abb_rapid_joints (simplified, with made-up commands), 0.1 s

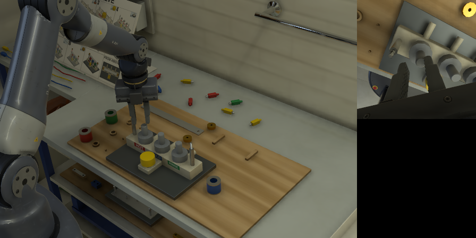R joints -21 43 85 0 51 149, 502 168 888, 0 0 -100, 78 -63 0, 26. Torso joints 500. Base. Camera -160 -925 1768, 48 66 -57, 78 -62 -7
MoveAbsJ [-20.7,42.8,85.5,0.2,51.4,149.3], v10, fine, tool0;
g_MoveTo 26.0;
Set_torso [500.5];
Set_base [0.0,0.0,0.0];

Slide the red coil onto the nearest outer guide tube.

MoveAbsJ [-24.7,40.1,85.1,0.2,54.5,141.9], v300, fine, tool0;
Set_base [0.2,0.0,0.0];
